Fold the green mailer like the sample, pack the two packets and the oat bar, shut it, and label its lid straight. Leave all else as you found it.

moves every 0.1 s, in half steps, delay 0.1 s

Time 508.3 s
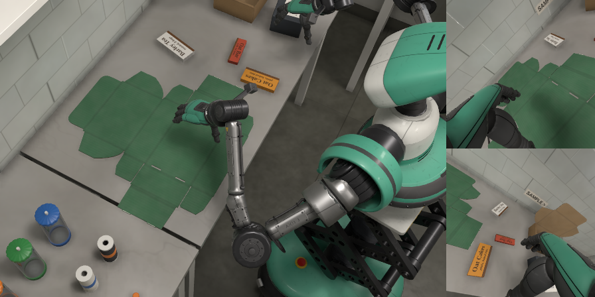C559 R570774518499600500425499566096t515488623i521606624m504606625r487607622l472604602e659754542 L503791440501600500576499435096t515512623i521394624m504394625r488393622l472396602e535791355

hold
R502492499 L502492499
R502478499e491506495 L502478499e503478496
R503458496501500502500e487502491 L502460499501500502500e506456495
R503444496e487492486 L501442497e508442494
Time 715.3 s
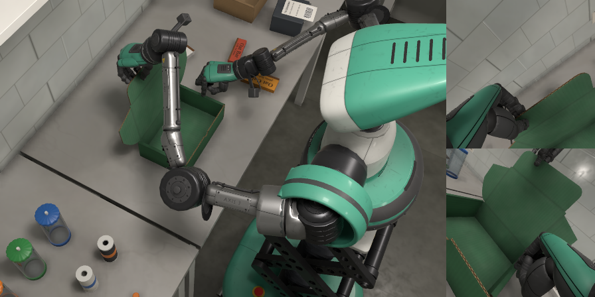C559 R505809483465594502406465504000t521544581i517547624m506544575r490540566l478539560e618752521 L462762460499600500588500453001t515463625i521448626m504447625r488448622l472447610e495751372

Lt503475489i498514494m501504497r500503498
Lt505463480i498520490m501507495r501505498l501503499
Lt505463479i499520489r501505498l502504499
Lt505463480i499522489m500508496l502504498
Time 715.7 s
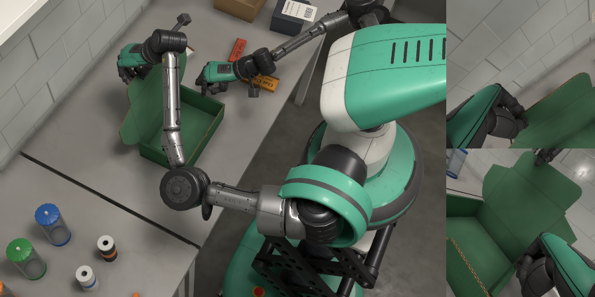C559 R505809483465594502406465504000t521544581i517547624m506544575r490540566l478539560e618752521 L462762460500600500588500453000t515461624i520449626m504448624r488448622l472448610e495751372

hold
L500500500501498502500
L510502493507498514500e496510473
Ri500501500 L523504487515498526500e494522452
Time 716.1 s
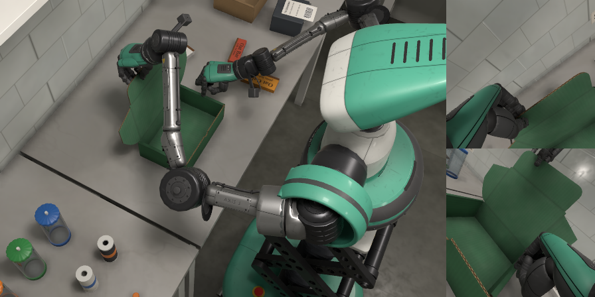C559 R505809483465594502406465504000t521544581i517547624m506544575r490540566l478539560e618752521 L462762460499600500588501453000t515461624i521450626m503449624r488449622l472449609e495751372

L528508484518498533500
L524512486519498535500
Ri499502501 L519518489517498536500
L515524490519498535500
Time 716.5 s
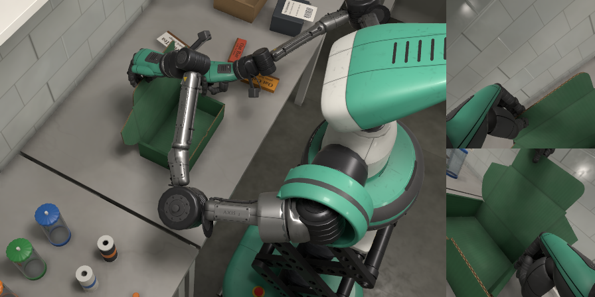C559 R505809483465594502406465504000t521544581i517547624m506544575r490540566l478539560e618752521 L466762457476596513585528454000t515461624i521450626m503449624r488449622l472448610e494756363

Ri499503501 L514530491518498533500
Ri500501500 L512536492518496533500
L508542494518496533500
L506546495518498533500
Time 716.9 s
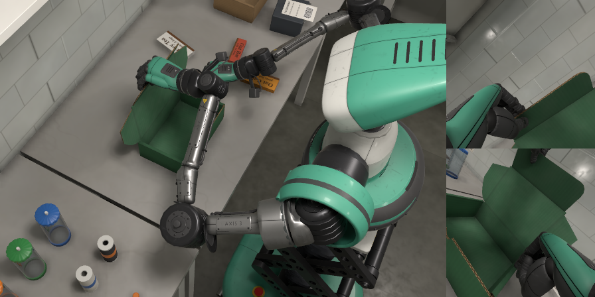C559 R505809483465594502406465504000t521544581i517550625m506544575r490540566l478539560e618752521 L470763456453585525575553460000t515461624i521449626m503449624r488449622l472448610e495762355

Ri500497499 L506546495518498533500t505463480l501502499e515532466
Ri500498499 L505546493518498533500e515530471
Ri500498499 L504548494518498533500e517532476
Ri500498499 L502552495518498533500t505463479l499500500e519536480
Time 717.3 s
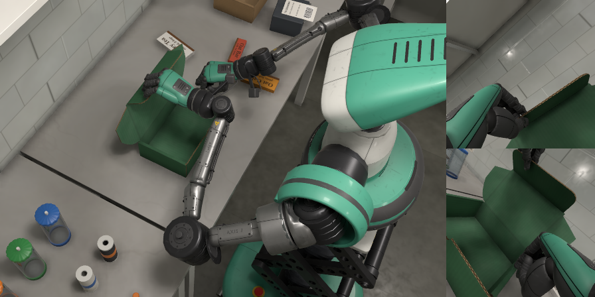C559 R505809483465594502407465504000t521544581i517549625m506544575r490540566l478539560e618752521 L471769455434567535559574468000t516461624i522449626m503449624r488449621l473450609e498768348

L502552495518498533500e520534486
Ri500499500 L502550495517498532500t503471486i498517492m501506497r500503499l501500500e518530491
Ri500497500 L499538498510498520500t501489497i499506498m500503499r500501500l501500500
Lt500501500i501500500m500501500r500499500
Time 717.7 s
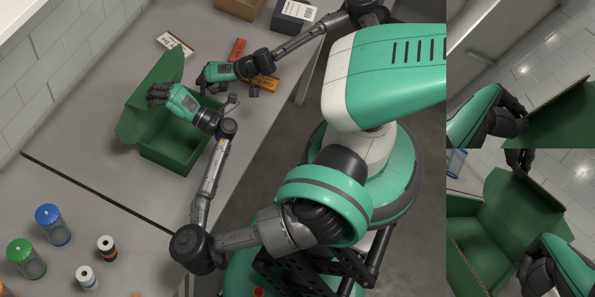C559 R505809483465594502407465504000t521544581i517549625m506544575r490540566l478539560e618752521 L473775454421544542539590479000t516461624i521448626m503447624r487449622l473450609e501774345

Ri500497499 L493516499499500498500t500501500i501500500m500500499r500499500l500499500
Ri500499500 L493512499t500501500i500498500m500499500r500498500l500497500
Lt500501499i500498499m500498499r500498500l500496500
Ri500499500 Lt500504499i500494499m500495499r500492500l499493500
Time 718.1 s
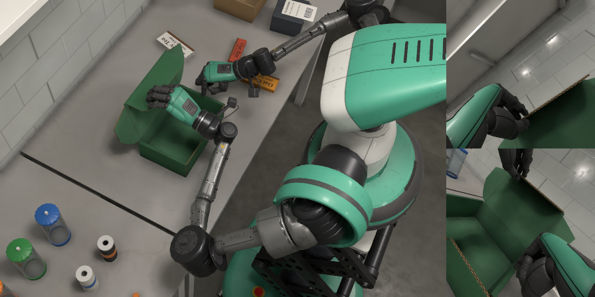C559 R505809483465594502406465504000t521544581i517548624m506544575r490540566l478539560e618752521 L473776454420543542538590480004t516464625i522445627m503445625r487446622l473448609e502775345

Lt499510499i500486499m500489500r500487499l499490500
Lt499514500i500481498m500487500r500481499l499485501
Lt500517501i499478497m501483500r501482499l500481501
Lt500517500i499482498m502479499r500484500l499481501
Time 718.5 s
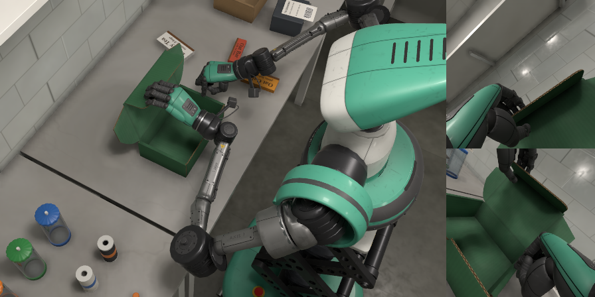C559 R505809483465594502406465504000t521544581i517547624m506544575r490540566l478539560e618752521 L473776454420543542538590480031t515476624i522428625m503431624r487430621l472434609e502775345

Lt500518500i499486501m503475498r500484501l499475498
Ri500501500 Lt500518500i500489502m501476499r500484501l500478495
Lt500514500i500491501m500488501r500486500l502481493
Li500494500m499498502l503487492
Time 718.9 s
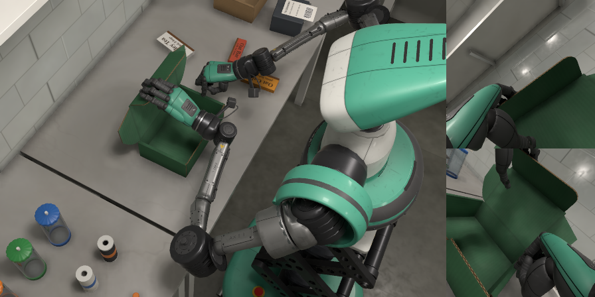C559 R505809483465594502406465504000t521544581i517547624m506544575r490540566l478539560e618752521 L472777454420544542539590479078t515498625i521408625m505402623r488409622l471404607e502775345

Lm499503502
L501498502499500498500
L511488495494500487500l500497498
L523476489488500475500m500501500l500499499
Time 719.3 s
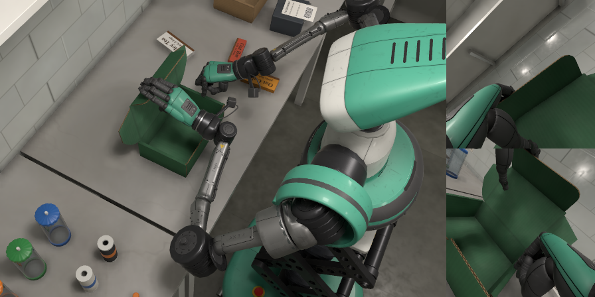C559 R505809483465594502406465504000t521544581i517547624m506544575r490540566l478539560e618752521 L472777454421545541539589479084t515503624i521404625m504403626r488403621l474396602e502775345

L534464483483500468500l499504502
Ri499502501 L540458481482500467500l499505503
L541454480482500467500l499504502
L540458481483500470500l499501501e486478518
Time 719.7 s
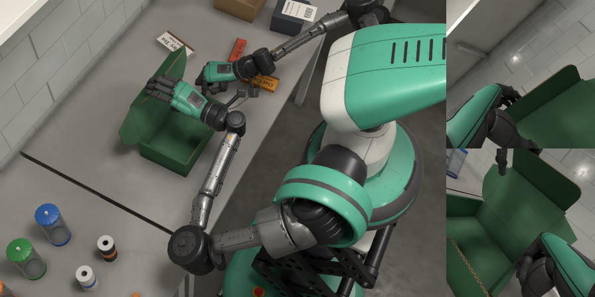C559 R505809483465594502406465504000t521544581i517547624m506544575r490540566l478539560e618752521 L480770450432565535557576470084t515503624i521404625m504404625r488403621l473402606e501773344

L525472488489500481500
L509488496496500491500l499500500
hold
hold
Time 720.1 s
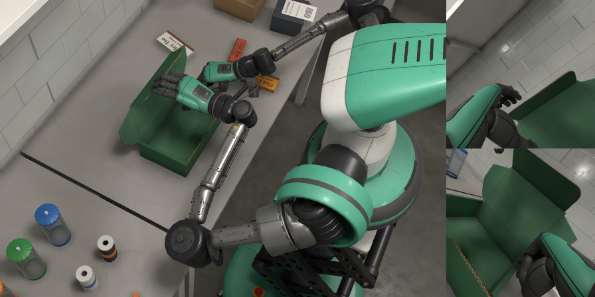C559 R505809483465594502406465504000t521544581i517548625m506544575r490540566l478539560e618752521 L485766448441574531566567465084t515503624i521404625m504404625r488403621l473404607e499770347

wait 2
R504476503 L480478476502504486500t500497500i500504500m500502500r500503500l500503501
R508446507501498497500 L462454449504506471500t500492500i500510500m500508500r500509500l500508502
R519446515502484495500i500501500 L451438430507508463500t500488500i500513500m500512500r500512500l500513502
R537478522502470490500i500501500 L454438429509508463500t500489500i500513500m500512500r500512500l499510500e499458420
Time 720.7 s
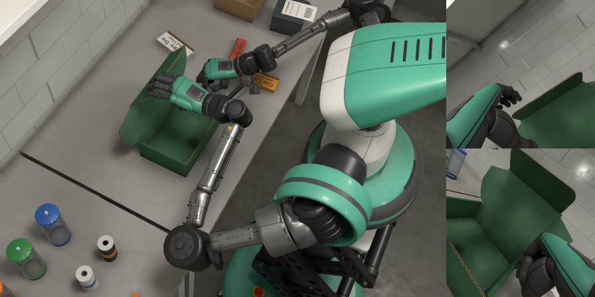C559 R506804484466594502406466504000t521544581i517548625m506544575r490540566l478539560e619750521 L481762444448579533571561465077t515500625i521409625m504407625r488407621l473411609e498768341

R549502532501464488500i500501500 L455438431509508463500t500489500i500513500m500512500r500512500l499507499
R551510537502462490500 L456442432507508463500t500490500i500512500m500512500r500512500l500507499
R550514538502462490500i500502501 L455456435507508463500t500490500i500505500m500512500r500511500l500504500
R547512537501462488500i500502501 L455474435507508463500t500490500i500504500m500505500r500505500l500505500
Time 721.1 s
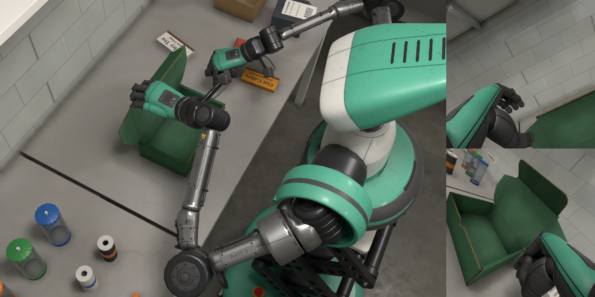C559 R514803489473596497405473482000t521544581i518546624m506544575r490540566l478539560e628742521 L473750430472587540583543464046t515486625i521426625m504423626r488423622l472423609e499760326

R548512535501462488500 L456508437509508463500t500501500i500501500r500504500l500503500
R549510532502460490500 L456538437509508463500t501492498i500508499m500503499
R551512531504460489500 L457558439509508463500t500498500i500501500m500502500
R549512532505460491500 L458564440509508463500t500492499i500502500m500502500
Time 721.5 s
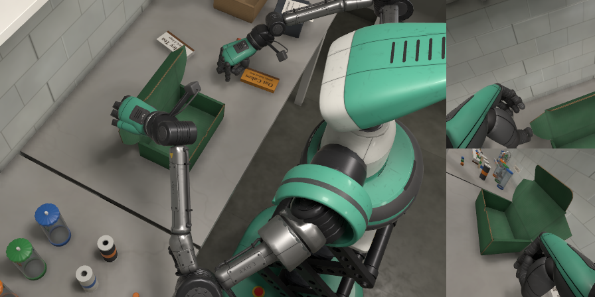C559 R524805497481598493411480459000t521544581i518548625m506544575r490540566l478539560e634740520 L464750418497589546589523461034t515479624i521430625m504429625r488430622l472428609e504757314

R550512534506462490500 L456568441510506462500t501485497i500506499m500505499
R550512534507462492500 L456568441509506463500t500501500i500499500m500501500
R549512532507462492500 L456568441509508463500m500499500
R549512532507462492500 L460564444509508467500
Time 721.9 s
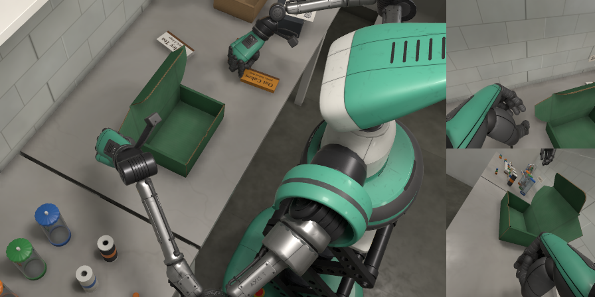C559 R535808504489599493424487436000t521544581i518548625m506544575r490540566l478539560e636740520 L457763406522583551591502458018t516467623i521435624m504433625r488430622l472428609e512757304

R550514534509462491500 L474544464507504477500
R551514533509462491500 Le501498497
R551514533509462491500
R549512532507464492500
